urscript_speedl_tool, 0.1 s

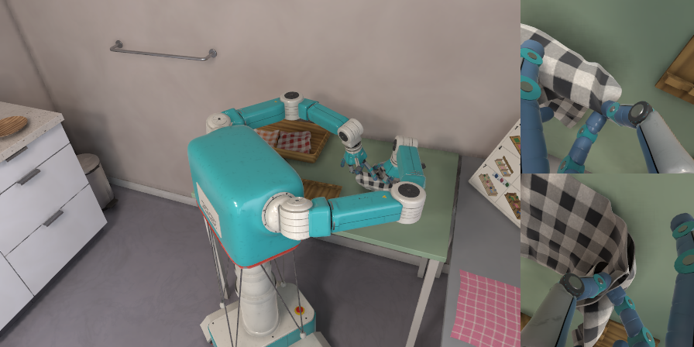R 408 1013 1168, -6 95 30, -81 13 -58, 0, tips 0 -4 122, 76 0 122, 0 6 121, -75 0 122. L 296 994 1212, 22 97 11, -69 23 -69, 0, tips 0 2 121, 75 0 122, 0 -10 121, -75 0 122. Base. Camera 1095, -6 62 78, 100 9 0

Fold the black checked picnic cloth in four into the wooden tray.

speedl(in_tool([0.026, 0.052, 0.030, -0.07, 0.04, 0.01]), a=5) # right
rq_move(255) # right
set_thumb([0.000, 0.000, 0.000]) # right
set_index([0.000, 0.000, 0.000]) # right
set_middle([0.000, 0.000, 0.000]) # right
set_ring([0.000, 0.000, 0.000]) # right
speedl(in_tool([0.003, 0.069, 0.044, -0.13, 0.01, -0.01]), a=5) # left
rq_move(255) # left
set_thumb([0.000, 0.000, 0.000]) # left
set_index([0.000, 0.000, 0.000]) # left
set_middle([0.000, 0.000, 0.000]) # left
set_ring([0.000, 0.000, 0.000]) # left
set_base([0.000, 0.000, 0.00])
